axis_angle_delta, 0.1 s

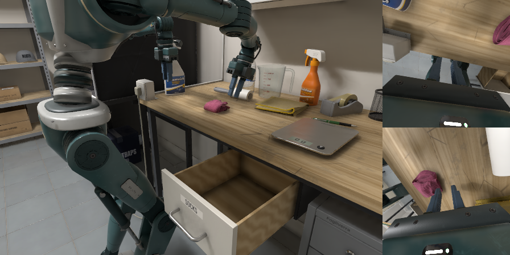R 533 -110 859, -34 6 -94, 93 -14 -35, 25. L 342 96 926, 1 0 -100, 1 -100 0, 24. Base. Camera -185 -761 1105, 56 74 -38, 79 -61 -3

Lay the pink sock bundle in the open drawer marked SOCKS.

right position: -0.3 0.1 1.5; rotation: -0.20 -0.16 -0.97 6.2; gripper: 6.5
left position: 0.0 0.0 0.0
base: 0.0 0.0 0.0
